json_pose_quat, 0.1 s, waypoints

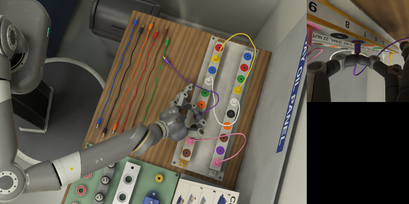R 678 -80 63, 69 46 -55, -56 83 0, 0, tips 0 -13 159, 30 98 175, 0 7 161, -30 98 175. Base. Camera 543 -364 1408, -2 23 -97, 99 10 0
{"arm": {"position": [0.678, -0.080, 0.063], "rotation": [0.452, -0.256, 0.843, 0.137], "gripper": 0.000, "thumb": [0.000, -0.013, 0.159], "index": [0.030, 0.098, 0.175], "middle": [0.000, 0.007, 0.161], "ring": [-0.030, 0.098, 0.175]}, "base": [0.000, 0.000, 0.000]}

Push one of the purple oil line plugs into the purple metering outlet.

{"arm": {"position": [0.676, -0.080, 0.061], "rotation": [0.450, -0.258, 0.844, 0.137], "gripper": 0.012, "thumb": [0.000, -0.020, 0.158], "index": [0.030, 0.124, 0.158], "middle": [0.000, 0.018, 0.160], "ring": [-0.030, 0.118, 0.163]}, "base": [0.000, 0.000, 0.001]}
